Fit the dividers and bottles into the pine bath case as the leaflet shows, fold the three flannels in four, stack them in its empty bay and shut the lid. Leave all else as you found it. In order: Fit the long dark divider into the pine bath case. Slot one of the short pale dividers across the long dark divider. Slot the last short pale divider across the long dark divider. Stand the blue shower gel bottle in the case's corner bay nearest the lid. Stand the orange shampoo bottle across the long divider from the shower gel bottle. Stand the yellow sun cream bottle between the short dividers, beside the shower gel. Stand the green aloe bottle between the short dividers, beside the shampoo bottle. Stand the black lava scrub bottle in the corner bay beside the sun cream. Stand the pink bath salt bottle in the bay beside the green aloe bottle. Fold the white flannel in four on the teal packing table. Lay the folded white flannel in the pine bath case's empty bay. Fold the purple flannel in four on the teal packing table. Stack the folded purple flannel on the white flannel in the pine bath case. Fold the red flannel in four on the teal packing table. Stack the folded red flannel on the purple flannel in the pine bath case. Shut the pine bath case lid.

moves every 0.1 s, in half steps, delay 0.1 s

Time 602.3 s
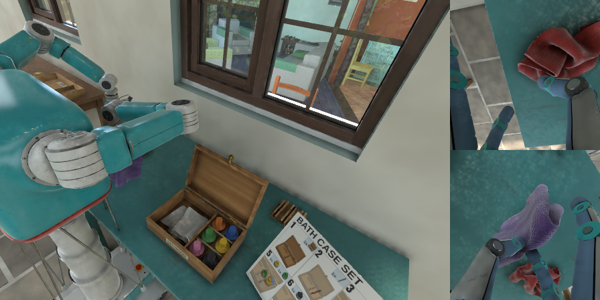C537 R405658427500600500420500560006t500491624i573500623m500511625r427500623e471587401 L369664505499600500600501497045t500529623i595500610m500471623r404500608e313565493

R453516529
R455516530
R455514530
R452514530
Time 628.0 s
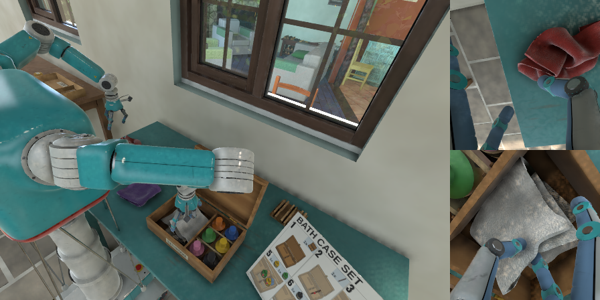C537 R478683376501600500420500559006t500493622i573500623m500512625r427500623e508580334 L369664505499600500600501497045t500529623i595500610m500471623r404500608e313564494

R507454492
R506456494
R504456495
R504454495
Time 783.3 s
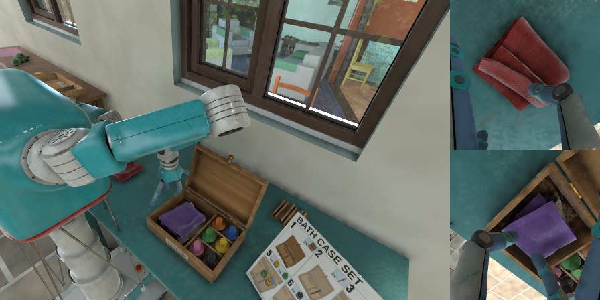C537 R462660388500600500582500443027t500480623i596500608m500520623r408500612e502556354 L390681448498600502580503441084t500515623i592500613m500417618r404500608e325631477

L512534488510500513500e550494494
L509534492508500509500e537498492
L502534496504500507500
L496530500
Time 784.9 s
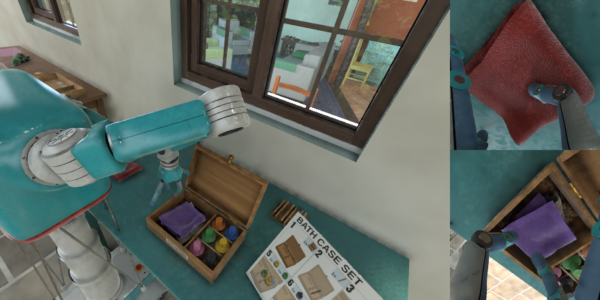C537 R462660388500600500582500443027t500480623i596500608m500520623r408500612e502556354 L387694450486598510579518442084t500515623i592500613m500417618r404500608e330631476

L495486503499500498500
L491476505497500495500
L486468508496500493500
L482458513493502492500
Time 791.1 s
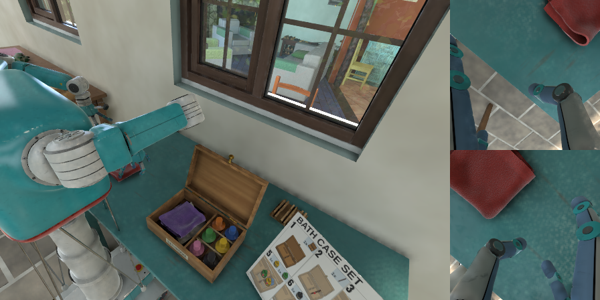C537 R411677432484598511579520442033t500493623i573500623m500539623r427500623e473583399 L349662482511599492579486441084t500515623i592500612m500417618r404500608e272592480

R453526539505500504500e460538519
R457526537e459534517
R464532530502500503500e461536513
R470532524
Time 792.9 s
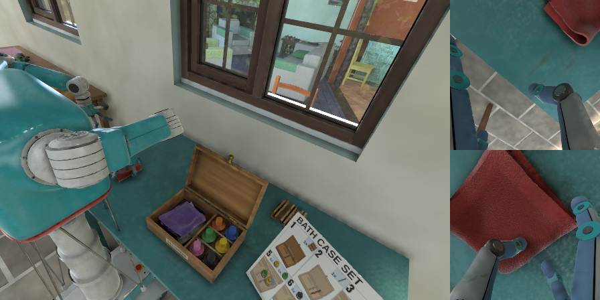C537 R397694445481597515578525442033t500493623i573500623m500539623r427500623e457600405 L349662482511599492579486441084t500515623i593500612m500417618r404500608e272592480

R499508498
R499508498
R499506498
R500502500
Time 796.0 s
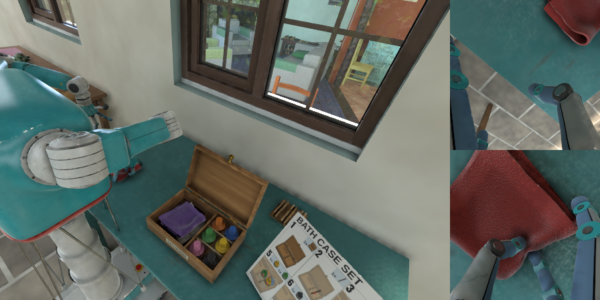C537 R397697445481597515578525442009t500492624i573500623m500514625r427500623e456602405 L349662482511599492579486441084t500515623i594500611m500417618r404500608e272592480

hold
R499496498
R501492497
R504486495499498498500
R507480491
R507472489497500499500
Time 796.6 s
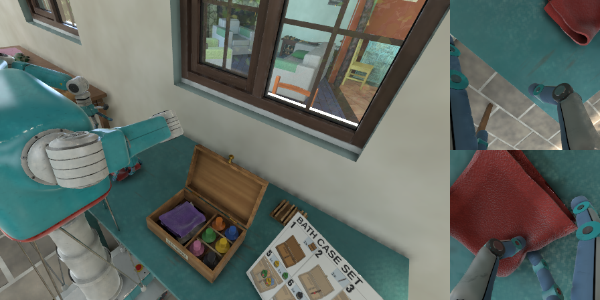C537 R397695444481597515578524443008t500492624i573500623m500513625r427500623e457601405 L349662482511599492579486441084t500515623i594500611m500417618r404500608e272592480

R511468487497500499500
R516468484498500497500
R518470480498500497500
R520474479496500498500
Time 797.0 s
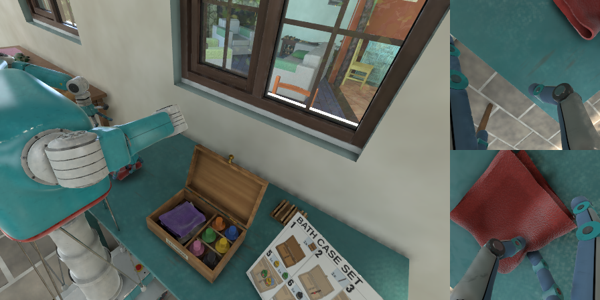C537 R400689441483598513579522442008t500492624i573500623m500513625r427500623e461596405 L349662482511599492579486441084t500515623i594500611m500417618r404500608e272592480

R522478475496500498500
R525484471
R527488470499500498500
R528490469498500497500
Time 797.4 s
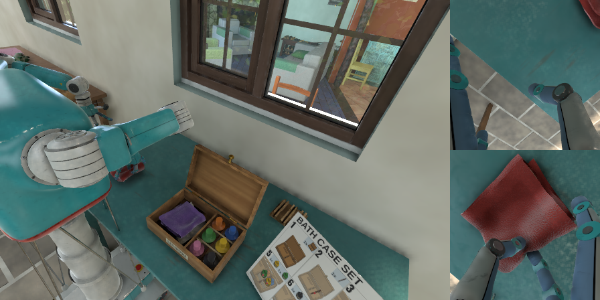C537 R406685436484598511579520442008t500492624i573500623m500513625r427500623e466591403 L349662482511599492579486441084t500515623i594500611m500417618r404500608e272592480

R528490469
R528492469e523480488
R528492469499500498500e522484487
R530490468498500497500e524484486
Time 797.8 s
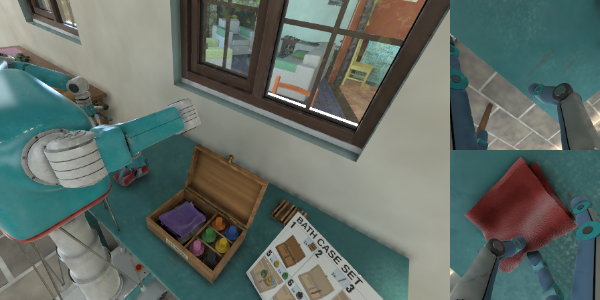C537 R412684429485598510579518442008t500492624i573500623m500513625r427500623e472588400 L349662482511599492579486441084t500515623i594500611m500417618r404500608e272592480

R528490469498500497500
R527492468
R528490469498500497500
R530492468
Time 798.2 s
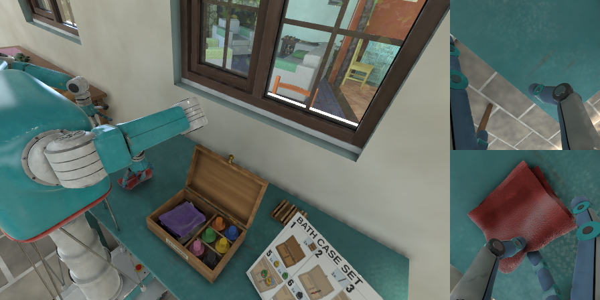C537 R418682423487599509580516441008t500492624i573500623m500513625r427500623e477585397 L349662482511599492579486441084t500515623i594500611m500417618r404500608e272592480

R528490469
R528488469497500499500
R529486471496500498500
R530484473
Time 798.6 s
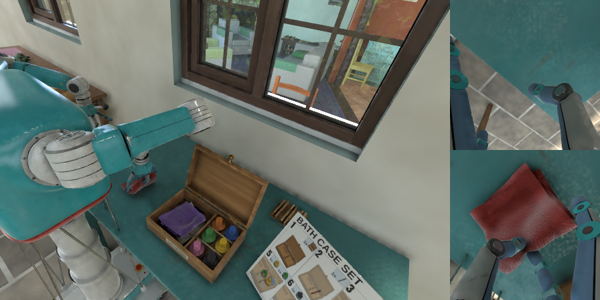C537 R425680416488599508580514441008t500492624i573500623m500513625r427500623e483582392 L349662482511599492579486441084t500515623i594500611m500417618r404500608e272592480

R530484473499500498500
R530484473498500497500e520474479
R531484474e518472480
R531482474
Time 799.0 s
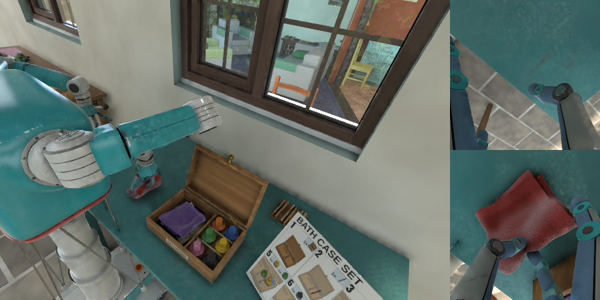C537 R431677411490599507580512441008t500492624i573500623m500513625r427500623e488578387 L349662482511599492579486441084t500515623i594500611m500417618r404500608e272592480

R530482473499498498500
R530484473498498497500
R531484474498500497500
R531486474
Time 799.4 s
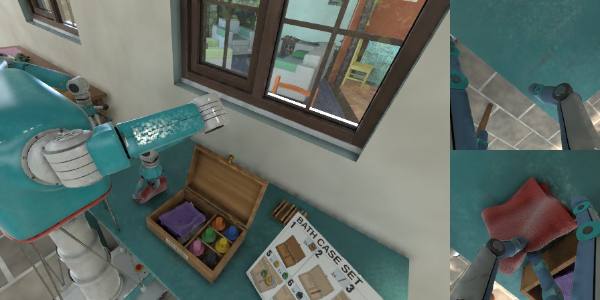C537 R438674405492600506580510441008t500492624i573500623m500513625r427500623e492573381 L349662482511599492579486441084t500515623i594500611m500417618r404500608e272592480

R531488474499500498500
R532488472498500497500e513482474
R533490473498500497500e511480475
R531492474498500497500
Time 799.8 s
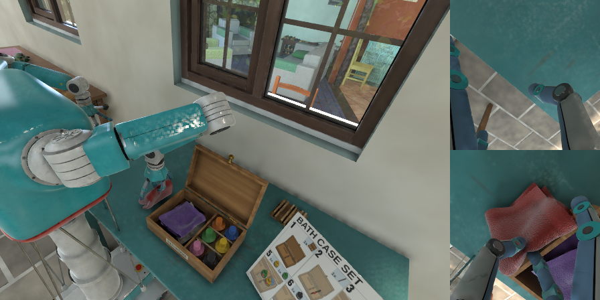C537 R445672400493600505580508441008t500492624i573500623m500513625r427500623e496569375 L349662482511599492579486441084t500515623i594500611m500417618r404500608e272592480

R533494473498500497500
R535494472498500497500
R533496473496500498500
R533496473496500498500
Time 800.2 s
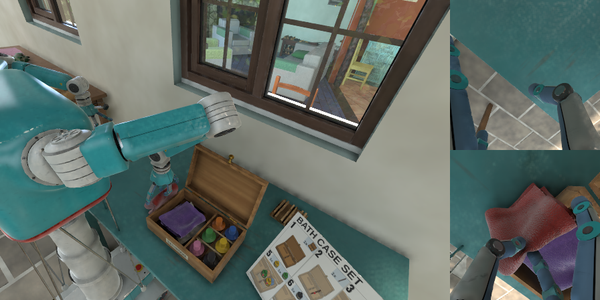C537 R453671394496600503581505441008t500492624i573500623m500513625r427500623e499566368 L349662482511599492579486441084t500515623i594500611m500417618r404500608e272592480

R534498475498500497500
R533498473498502497500e519506454
R533500473498502497500e520508451
R531500474e515510454
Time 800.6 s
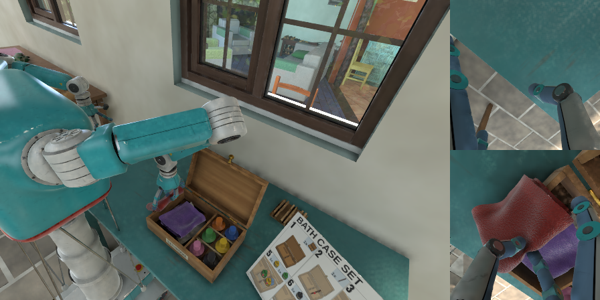C537 R460671389497600501580503440008t500492624i573500623m500513625r427500623e502565360 L349662482511599492579486441084t500515623i594500611m500417618r404500608e272592480

R528500477498500497500e514508457
R523498480498502497500e511506463
R520500483
R513500490
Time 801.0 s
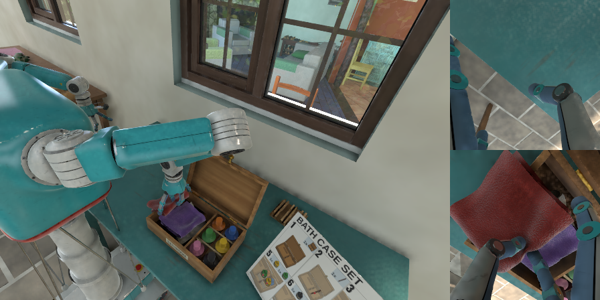C537 R466672384499600500580501439008t500492624i573500623m500513625r427500623e505567351 L349662482511599492579486441084t500515623i594500611m500417618r404500608e272592480

R508498493
hold
hold
hold
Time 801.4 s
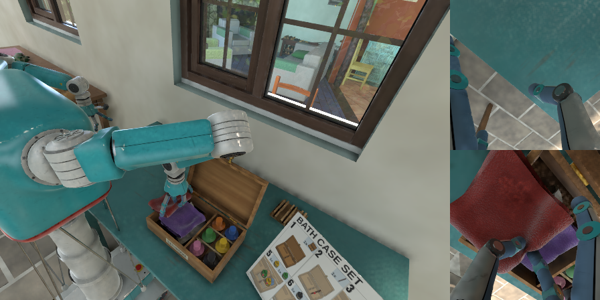C537 R467672383499600500580500439008t500492624i573500623m500513625r427500623e505567348 L349662482511599492579486441084t500515623i594500611m500417618r404500608e272592480

E495500
E476496
E445491
E412485
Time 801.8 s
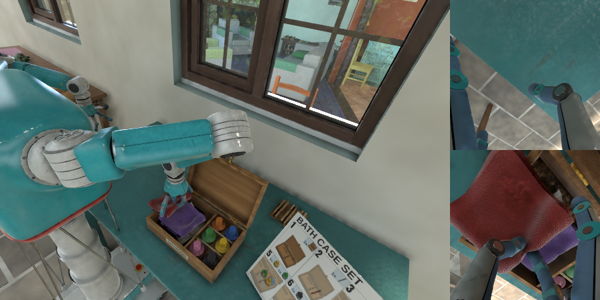C537 R467672383499600500580500439008t500492624i573500623m500513625r427500623e505567348 L349662482511599492579486441084t500515623i594500611m500417618r404500608e272592480

E388481
E381480
E392482
E420487
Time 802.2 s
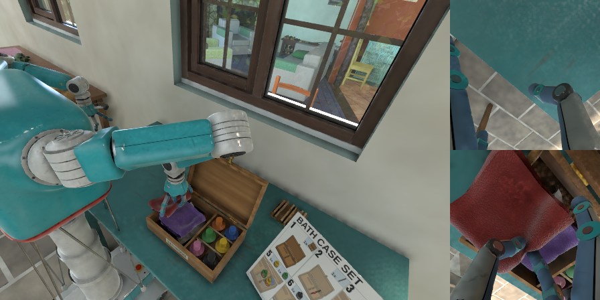C537 R467672383499600500580500439008t500492624i573500623m500513625r427500623e505567348 L349662482511599492579486441084t500515623i594500611m500417618r404500608e272592480

hold
hold
hold
hold
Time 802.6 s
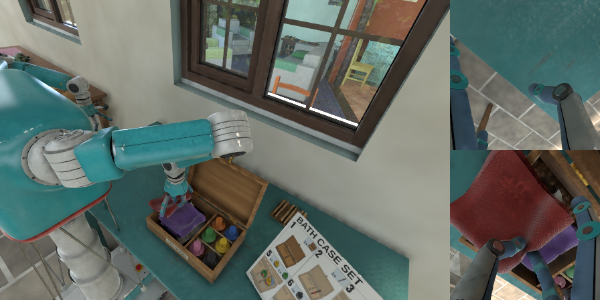C537 R467672383499600500580500439008t500492624i573500623m500513625r427500623e505567348 L349662482511599492579486441084t500515623i594500611m500417618r404500608e272592480

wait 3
R501498498
R504500495
R507500492
R509500490e504506482
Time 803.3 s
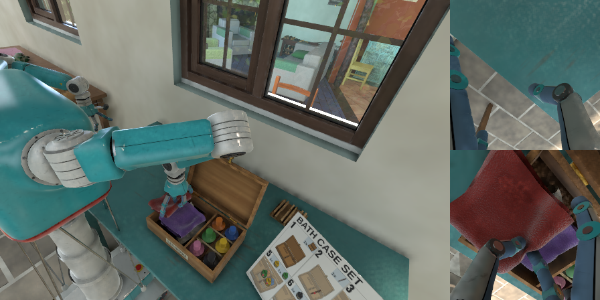C537 R468672383499600500580500439008t500492624i573500623m500513625r427500623e506567348 L349662482511599492579486441084t500515623i594500611m500417618r404500608e272592480

R513502487e504514474
R516504484e506510470
R520504483e502508473
R521504482
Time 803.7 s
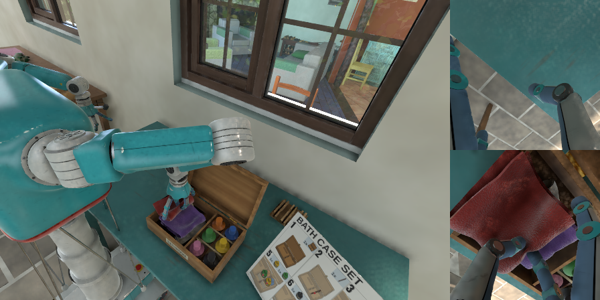C537 R471673380499600500580500439008t500492624i573500623m500513625r427500623e506568343 L349662482511599492579486441084t500515623i594500611m500417618r404500608e272592480

R521506482501502498500
R521506482e502506473
R521506482e501510471
R520508483e502512469
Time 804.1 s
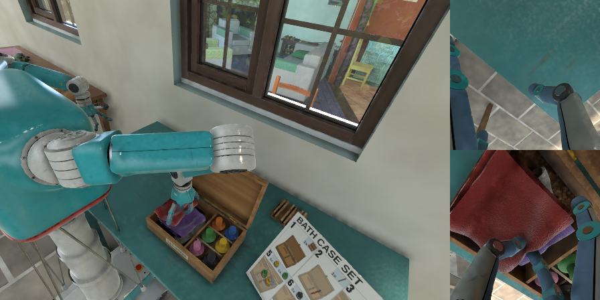C537 R475675377500600500579500439008t500492624i573500623m500513625r427500623e507569337 L349662482511599492579486441084t500515623i594500611m500417618r404500608e272592480

R516508482
R516506484
R514506488
R512506489
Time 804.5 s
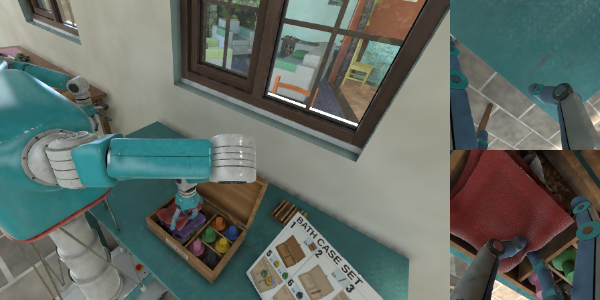C537 R479677373500600500579500439008t500492624i573500623m500513625r427500623e507571331 L349662482511599492579486441084t500515623i594500611m500417618r404500608e272592480

R507502492
R504500495
hold
hold
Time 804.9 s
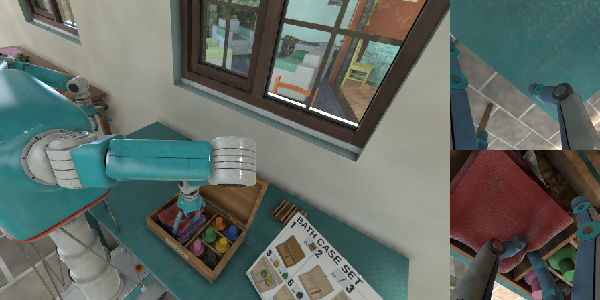C537 R481678372500600500579500439008t500492624i573500623m500513625r427500623e507571330 L349662482511599492579486441084t500515623i594500611m500417618r404500608e272592480

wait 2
R501502498
R503506497
R503508497
R504510495
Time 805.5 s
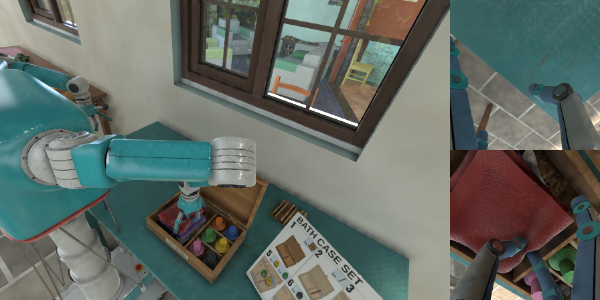C537 R481679371500600500579500439008t500492624i573500623m500513625r427500623e507571330 L349662482511599492579486441084t500515623i594500611m500417618r404500608e272592480

R504510495498498499500
R503506497
R501502498500500500500
hold
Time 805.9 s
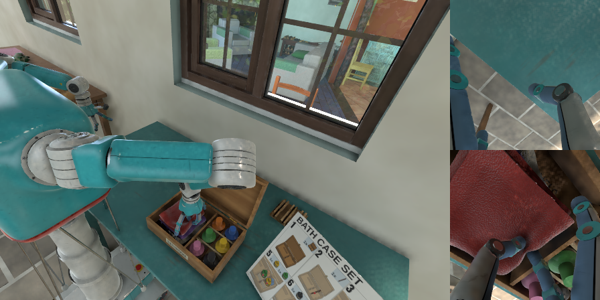C537 R482681371500600499580499440008t500492624i573500623m500513625r427500623e507573331 L349662482511599492579486441084t500515623i594500611m500417618r404500608e272592480

hold
R500498500
hold
hold
hold
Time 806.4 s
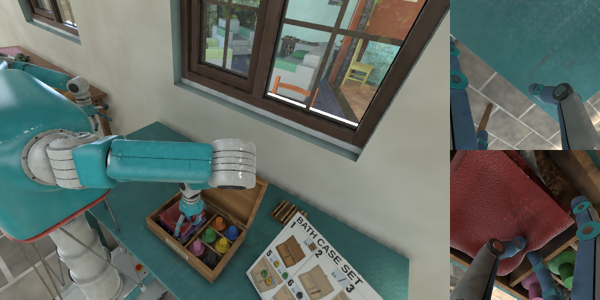C537 R482681371500600500579500439008t500492624i573500623m500513625r427500623e507573331 L349662482511599492579486441084t500515623i594500611m500417618r404500608e272592480

Rt500493499m500506500
hold
Rt500493499
Rt500491499m500506500
Rt500490500m500506500
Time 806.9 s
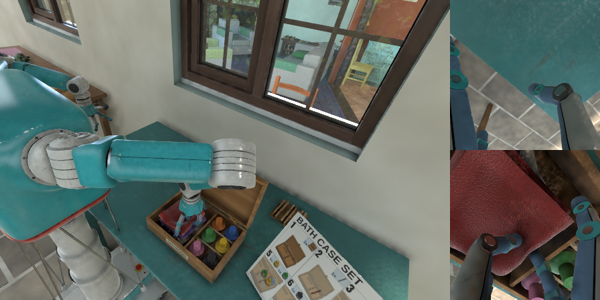C537 R482681371500600500579500439020t500485623i573500623m500518625r427500623e507573331 L349662482511599492579486441084t500515623i594500611m500417618r404500608e272592480

Rt500488500m500506499
Rt500488501m500506499
Rm500506499
Rm500506499
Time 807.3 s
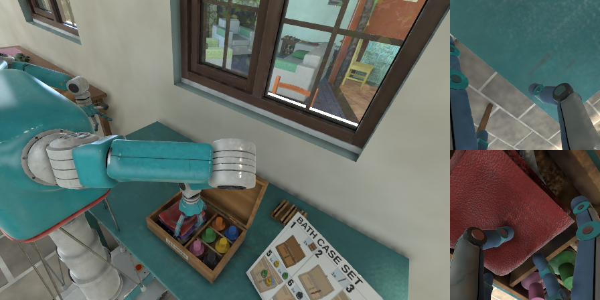C537 R482681371500600500579500439040t500471623i573500623m500524624r427500623e507573331 L349662482511599492579486441084t500515623i594500611m500417618r404500608e272592480

Rm500505499
hold
hold
R501494498
